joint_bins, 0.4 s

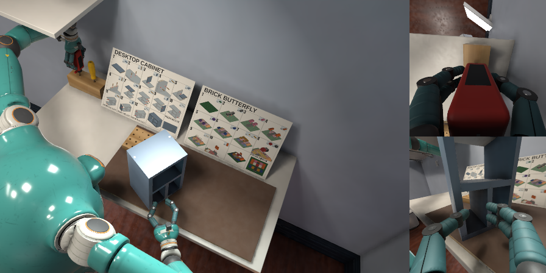R joints 63 85 -115 122 58 54 80, 323 -175 106, 45 89 -1, 89 -45 1, 30, tips 0 -24 145, 12 23 146, -12 23 146. L joints 69 96 -71 65 -74 80 12, 417 645 148, 0 0 -100, 90 44 0, 43, tips 0 29 145, 12 -31 146, -12 -31 146. Torso joints 470. Base. Camera -5 -574 1284, 46 37 -80, 76 -64 13

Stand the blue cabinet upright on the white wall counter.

128 128 128 128 128 128 128 60 128 128 128 128 128 128 128 128 128 128 128 128 128 128 128 128 116 128 133 129 128 125 129 128 125 129 128 128 128 128
